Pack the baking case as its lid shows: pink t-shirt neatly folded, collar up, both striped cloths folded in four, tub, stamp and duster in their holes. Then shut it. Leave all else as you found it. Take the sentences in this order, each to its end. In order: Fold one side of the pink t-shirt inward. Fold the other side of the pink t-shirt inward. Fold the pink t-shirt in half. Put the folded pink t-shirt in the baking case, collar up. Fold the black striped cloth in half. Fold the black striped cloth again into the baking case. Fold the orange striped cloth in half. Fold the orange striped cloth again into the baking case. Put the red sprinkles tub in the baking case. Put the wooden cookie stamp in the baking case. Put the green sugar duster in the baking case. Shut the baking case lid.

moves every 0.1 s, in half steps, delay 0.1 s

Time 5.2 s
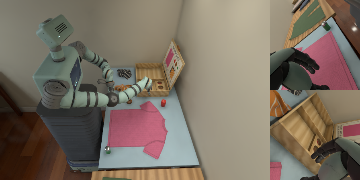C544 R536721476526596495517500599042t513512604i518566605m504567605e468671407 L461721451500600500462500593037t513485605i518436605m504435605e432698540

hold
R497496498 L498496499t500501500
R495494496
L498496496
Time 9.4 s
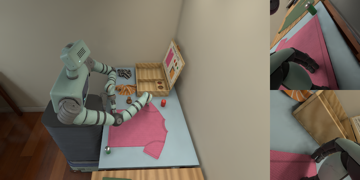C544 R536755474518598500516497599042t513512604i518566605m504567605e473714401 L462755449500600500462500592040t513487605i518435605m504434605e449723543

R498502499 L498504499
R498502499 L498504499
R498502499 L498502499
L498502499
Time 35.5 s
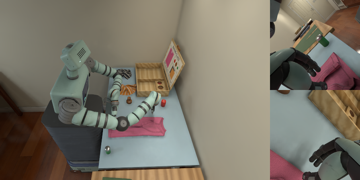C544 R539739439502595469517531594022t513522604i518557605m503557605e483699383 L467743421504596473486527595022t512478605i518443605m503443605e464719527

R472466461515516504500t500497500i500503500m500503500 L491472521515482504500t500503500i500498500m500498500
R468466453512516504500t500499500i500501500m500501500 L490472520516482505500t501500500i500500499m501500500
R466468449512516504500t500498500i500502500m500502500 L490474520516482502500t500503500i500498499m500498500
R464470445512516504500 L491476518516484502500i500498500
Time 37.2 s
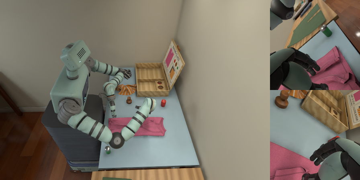C544 R529729424494598483533518593028t512519604i518560605m503560605e478702358 L464735428504600492466509594029t513481604i518440605m503440605e471712523

R496454502501502498500e496432495 L497460500e498436509
R494446501e495424496 L494448501e498424509
R497444500e496426502 L496444502e498424509
R500456500e495438506 L499454502e494434508
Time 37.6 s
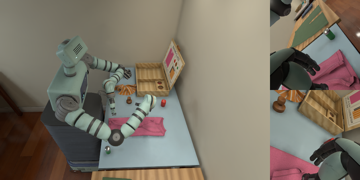C544 R529720424495599484534517592028t512519604i518560605m503560605e477688357 L464727428504600492466509594029t513481604i518440605m503440605e471700524

R500464500e494446508 L500462500e492442507
R500470500e493452510 L500468500e490446507
R499482502e493462510 L500480500e488458509
R497494500500498500500 Le494480505
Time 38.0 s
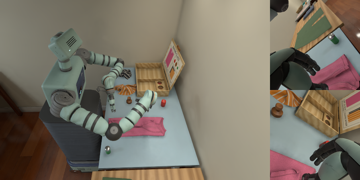C544 R529711424494599484534517592028t512519604i518560605m503560605e475675357 L464718428504600492466509594029t513481604i518440605m503440605e470686525

R497500500
hold
hold
hold
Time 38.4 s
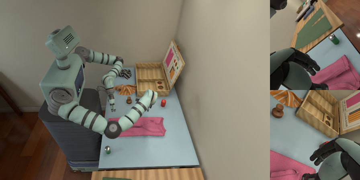C544 R529711424494599484533517593028t512519604i518560605m503560605e475673358 L464718428503600492466509594029t513481604i518440605m503440605e469683526

R481500485501506498500 L494504501500494500500
R465508470501512498500t500499500 L492512501502486501500
R455514460504516498500 L493516500502482501500
R448518455504518498500 L494518498502480501500
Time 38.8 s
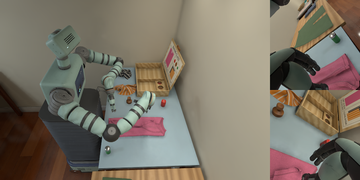C544 R526713421494599485538516591028t512519604i518560605m503560605e472675353 L464719428503600492461508592029t513481604i518440605m503440605e468685525

R444522455504520498500 L494522498502478501500
R440524454504522498500m500501500 L493524500502476501500
R434528455507522498500 L492526501502474501500
R430530459507522498500 L492528501502472501500
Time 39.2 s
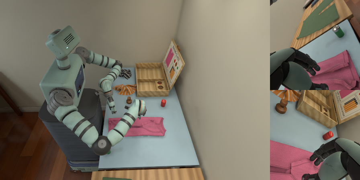C544 R514718410495599489552512585029t512518604i518560605m503560605e461678337 L463725428503600494446507584029t513481604i518440605m503440605e465692522

R427532464504524498500 L492528501502472501500
R426534471505526496500i500501500 L492528501502472501500
R425536480505526496500e431526465 L492530501502470501500
R423536486504524498500e434530475 L492530501503472502500
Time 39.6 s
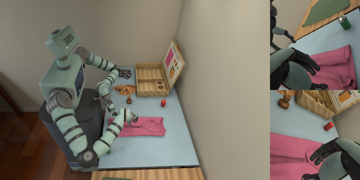C544 R498726402496600495567506574029t512518604i518560605m503561605e446682325 L461732428502600496429505570029t513481604i518440605m503440605e461700518

R423538489501524498500 L492530501503472502500
R426540491501524498500 L493528502502472501500t500501500i500499500m500499500
R428538492501524498500 L493526502502474501500
R430536496501522498500 L493524500502476501500e475526481
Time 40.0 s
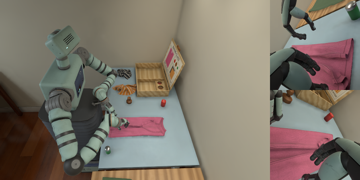C544 R482735399498600498580503560030t512518604i518561605m503561605e431689320 L460739428501600498415502553029t513481604i518440605m503440605e454709514

R434534497500520497500 L494524501502478501500e476522482
R441532498500518497500 L496522502502478501500e474522485
R447528500501516498500 L493518502502482501500
R456522502501512498500 L493514502501486498500
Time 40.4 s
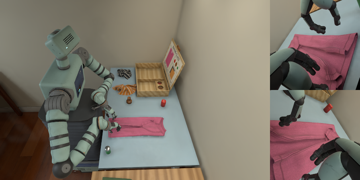C544 R467743398499600499589501546030t512518604i518561605m503561605e416696320 L459745428500600499407500537030t512482604i518439605m503439605e448715510

R475512503500506500500 L497506500501492498500
R490502503500502500500 L499500502
hold
hold
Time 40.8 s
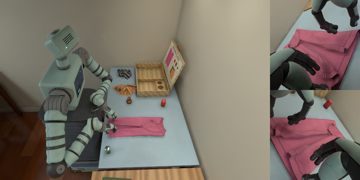C544 R461747398500600500591500541030t512518604i518561605m503561605e409699321 L458747428500600500405500531030t512482604i518439605m503439605e445717508

hold
hold
hold
L500496503
hold
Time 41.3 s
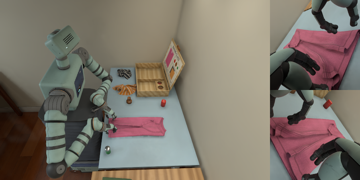C544 R461747398500600500591500541030t512518604i518561605m503561605e409699321 L458747428500600500405500531030t512482604i518439605m503439605e445717508

hold
L498498503
hold
R499502502 L499502502
R498510503 L499510502
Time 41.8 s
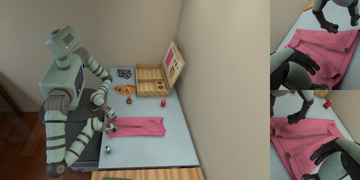C544 R462747398500600500591500541030t512518604i518561605m503561605e409699321 L459747428500600500405500531030t512482604i518439605m503439605e445717509

R498518503 L497518500
R499522504498500499500 L498522499
R498522506 L498522499
R498520506 L497518500497500500500
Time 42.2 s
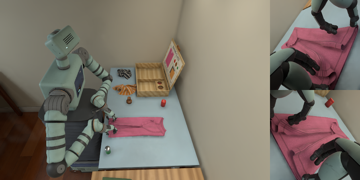C544 R462752398500600500591500541030t512518604i518561605m503561605e408701322 L459752428500600500405500531030t512482604i518439605m503439605e445717509

R498512503 L499512502e506496502
Le506496499
R499498502
hold
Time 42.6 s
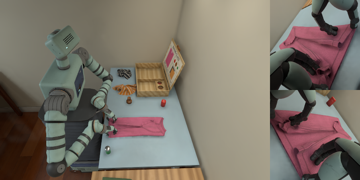C544 R461754399500600500591500541030t512518604i518561605m503561605e407703323 L459754428500600499405500531030t512482604i518439605m503439605e446716509

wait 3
R500498503
hold
hold
R499496502
hold
hold
R499500502 L497500500
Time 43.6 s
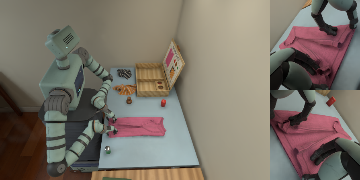C544 R462754399500600500591500541030t512518604i518561605m503561605e407703323 L459754428500600499405500531030t512482604i518439605m503439605e446716510

hold
R499502502 L499500502
R499502502 L499500502
L499502502
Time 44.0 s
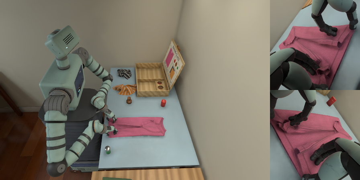C544 R462755399500600500591500541030t512518604i518561605m503561605e407703323 L459755427500600499405500531030t512482604i518439605m503439605e446716509

R499500502t501499500
R499502502
Rt501500500 Lt500499500
Rt501506499i500497499m500499500 Lt501495500i500503500m500502500
R500500503t501513497i500492498m500497499 L502502501t501489498i500507499m500504499
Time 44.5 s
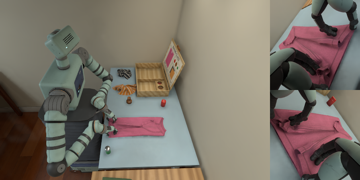C544 R462755399500600500591500541030t513518604i518561605m503560605e407703323 L459755427500600499405500531030t512482604i518439605m503439605e446716509

R500502503t502521494i499486496m500494498 Lt502481495i499512497m500507498
R500502503t502524492i499484496m500492498 L502500501t502476491i499517495m500509497
R502500501t502519493i499487497m500493499 L502500501t502482493i499513496
R502498501i500490497m500494499 Lt501490497i500508498m500505499
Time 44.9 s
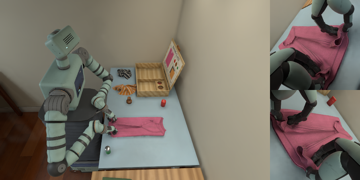C544 R462756399500600500591500541005t514535600i517550602m503555603e407704324 L459755427500600499405500531006t514466601i517449603m503446603e446716509

R500500503t501510496i500491497m500496500 L500500500t500495499i500505499
R500502503t501508497i500492498 L503500500i500506499m500503500
R502500501t500505499i500494499 L503500500t500496499i500505499m500503500
R503500502t500504499m500499500 L503502500t500497500i500504500
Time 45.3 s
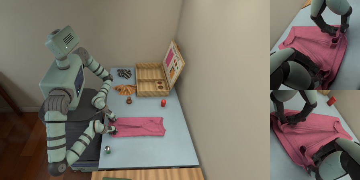C544 R463756399500600500591500541001t514536601i517550603m503551603e408704324 L460755427500600499405500531001t514464601i517451603m503449603e446716509

R503502502t500503500i500495499 Lt500498500
Rt500505499m500498501 L503502500t500496499
R503502502t500508497i500494498m500497500 L503502500t501493498i500504499m500502500
Rt500511495i500492497m500496499 L504502501t501491497i500505499m500503500
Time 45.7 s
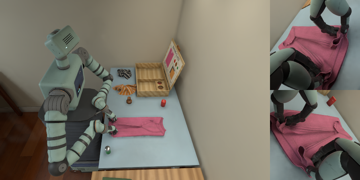C544 R463756400500600500591500541002t514534602i517548604m503550603e408704324 L460755427500600499405500531001t513466602i517453603m503451603e447716509

R503500502t501515494i500489496m500495499 Lt501487495i500508497m500504499
R503500502t501517492i499488495m501495498 Lt502483493i500510496m501506498
Rt501519491i499486494m501495498 L502502501t502479490i500512494m501507497
Rt501520490i499485493m501494497 Li499513494
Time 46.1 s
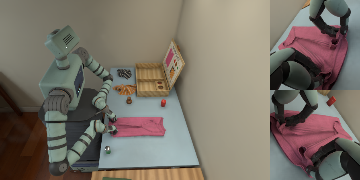C544 R464756400500600500591500541001t515535602i518548604m503548604e409704325 L461755427500600499405500531001t513466603i517454604m503452604e447715509

Lt502478489m500507497
Rt502520490
Li501514494
hold
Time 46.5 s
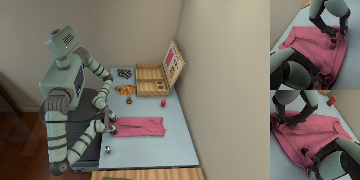C544 R464756400500600500591500541000t514535602i516548604m504548604e409704325 L461755427500600499405500531000t511465602i515453603m504455603e447715509

hold
Lt504483491m500504499
Lt504487493i496508496
Li497505498
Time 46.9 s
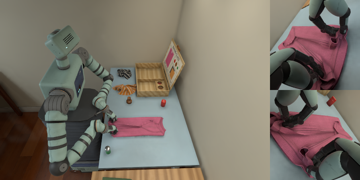C544 R464756400500600500591500541000t514535602i516548604m504548604e409704325 L461756427500600499405500531000t512454598i520462601m503456602e447715509

Lt502494498i498504499m501504499
Lt503494497i499505498
Li499506497
Lt503493496i499507497m500505498
R506494499 L506494502i498506497
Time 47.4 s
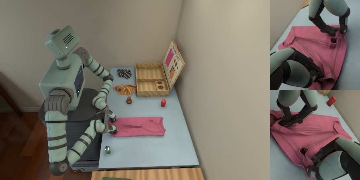C544 R464756400500600500591500541000t514535602i516548604m504548604e409704325 L461756427500600499405500531000t513450597i519463601m504457603e447715509

R513486500 L513486503
R518480499 L519478502502498501500t504492496i500507497
R520476500 L523474503i500507496
R520472500500500500500 L523474503m501505497
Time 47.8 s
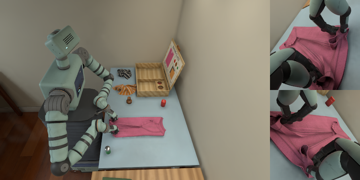C544 R467753399500600500591500541000t514535602i516548604m504548604e411704324 L464753427499600500405499530000t511450597i517463601m503458603e448715509

R521472499 L522474504i500508496
R520476500 L519476505
R514482501 L516480502
R507488500 L509488502
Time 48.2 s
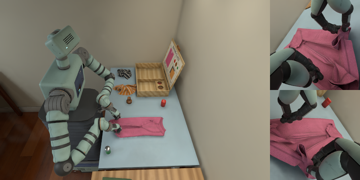C544 R472748399500600500591500541000t514535602i516548604m504548604e416702324 L469748427499600500405499530000t511450597i517463601m503458603e450713509

L500496503501500498500e507492500
Lt504492495e507494500
hold
Lt503499501i501502498m501503499
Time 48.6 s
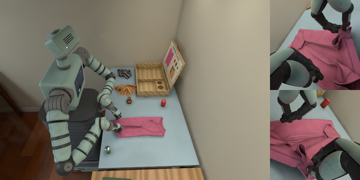C544 R473747399500600500591500541000t514535602i516548604m504548604e417701324 L471747428500600501405500530000t511450597i517463601m503458603e452711509

R499496502 Lt501506504i501498499m500501500
L496494502t501508505i501496499m500500501
L491488498t499512507i501494501m500499501
L487486497t499522507i502489502m500493501
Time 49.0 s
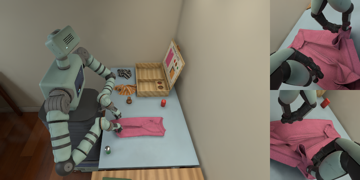C544 R473747399500600500591500541000t514535602i516548604m504548604e417701324 L470747428500600501405500530000t512451599i518461601m503458604e452712509

L487488497t499520507i503488504m500494501
L486490499t498522506i503490503m500492501
L484492498t498522505i503488503
L482494497498502499500t498520504i502492502m500493501
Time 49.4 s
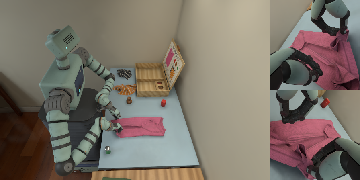C544 R473747399500600500591500541000t514535602i516548604m504548604e417701324 L468745427500600501405500530000t512454601i520455602m503454604e450713508

L481494498t499513501i500493501m501494500
L480496500t500506500i499498501m501497500
L477500497t501506500i498496501m501496500
L475502496m500497500e492506494
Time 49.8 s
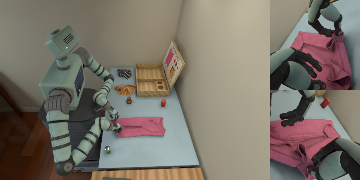C544 R473747399500600500591500541000t514535602i516548604m504548604e417702324 L464744426500600500405500531018t510476605i521445604m503446605e448715507

L474506498t502505500i499495500m500495500
L477510500i498497500
L484510501t501508500i498493500m500492500
L490512500t501508499i499493500m500492500
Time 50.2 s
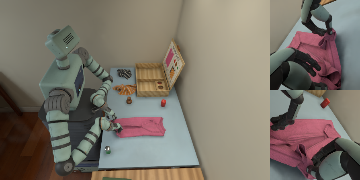C544 R473747399500600500591500541000t514535602i516548604m504548604e417701324 L459746425500600500405500531026t512480605i520441605m503442605e446716505

L496514502t501506499i499494500
L499516502
L499518502
L498520503
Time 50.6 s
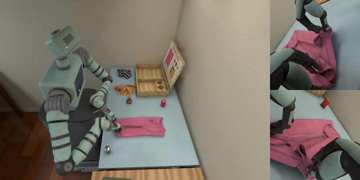C544 R473747399500600500591500541000t513535602i516548604m504548604e417701324 L458750425500600500405500531040t512487604i518434605m503434605e445717506

L499520502
L499514502
Le507494500
hold
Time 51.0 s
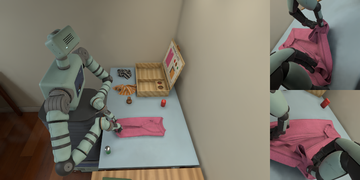C544 R473747399500600500591500541000t513535602i516548604m504548604e417701324 L458754425500600500405500531041t513487604i518434605m503434605e445717506

hold
hold
hold
L497500500498492499500
L497502498498486493500
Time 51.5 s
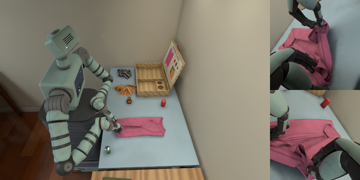C544 R473747399500600500591500541000t513535602i516548604m504548604e417701324 L458754425500600500405500531041t513487604i518434605m503434605e446716506

L497502498497484490500
L497502498498486493500
L497502500498490496500
hold
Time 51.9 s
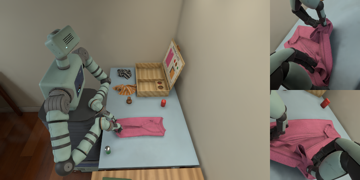C544 R473747399500600500591500541000t513535602i516548604m504548604e417701324 L458755424506600499402506520041t513487604i518434605m503433605e441719504

hold
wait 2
L497502500
hold
L499502502
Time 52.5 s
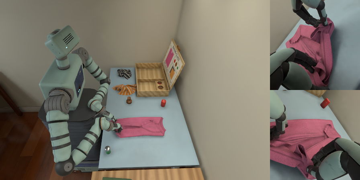C544 R473747399500600500591500541000t513535602i516548604m504548604e417701324 L458755424507600498402507518041t513487604i518434605m503434605e440720503

hold
Lt500499500i500501500m500502500
L499502502t500495500i500502500m500501500
Lt500498500m500502500
L502502501t500497500m500500501
Lt500493499i500505500m500502500
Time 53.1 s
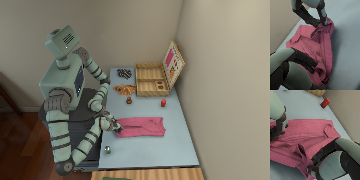C544 R473747399500600500591500541000t513535602i516548604m504548604e417701324 L458755424507600498402507518037t513485604i518435605m503435604e441720503

L502502501t501488498i500508499m500504500
L502502501t501487498i500509499m500504500
L502500501t501490498i500508499m500505500
Lt500493498i499507499m500504500
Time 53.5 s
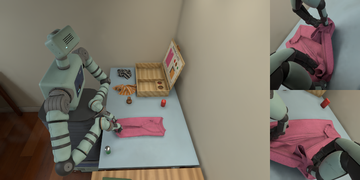C544 R473747399500600500591500541000t513535602i516548604m504548604e417701324 L459755424507600498402507518021t514474603i518442605m503439604e441719503

L500502500t500495499i499506499m500504500
L502502501t500496499m500504500
Li500504499
L500500503t500496499i500504499m500503500
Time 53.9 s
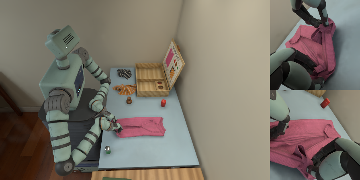C544 R473747399500600500591500541000t513535602i516548604m504548604e417701324 L460755424507600498402507518011t514469602i517447604m503443604e442719503

L502500501i500504499m500503500
L502502501t500496499
L502502501m500503500
Lt500496499i500503499
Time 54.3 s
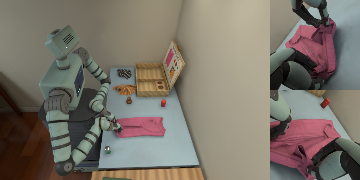C544 R473747399500600500591500541000t513535602i516548604m504548604e417701324 L460755424507600498402507518008t514468602i517449603m503445603e442719503

L502502501i500503500
Lt500495499
L502502501i500503500m500502501
L502502501t500495499
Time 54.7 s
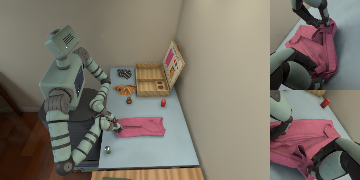C544 R473747399500600500591500541000t513535602i516548604m504548604e417701324 L461755424507600498402507518006t514467602i517451604m503447603e442719503

Lt500494498i500503499
Li500504499m500502500
L499502502t500493498
hold
hold
Li500505499m500502500
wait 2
Rt502517492i501486495m500495498 L504498505502502501500t500490497i500506498m501503500
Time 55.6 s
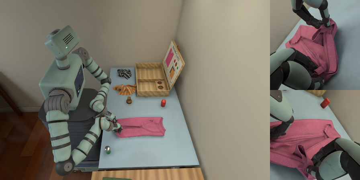C544 R473747399500600500591500541000t513535602i516548604m504548604e417701324 L461755423507600498402507518005t514468603i518452604m503449603e442719503

Rt502515493i501487495 L508494509500504503500
R500496500500502500500t501514495i501488496m500496499 L510490510500504503500t500489496i499507497
Rt501513495 L511486511500504503500t500489496m500504499
R500494503i500489496 L513484513500504503500t500489496i499508497
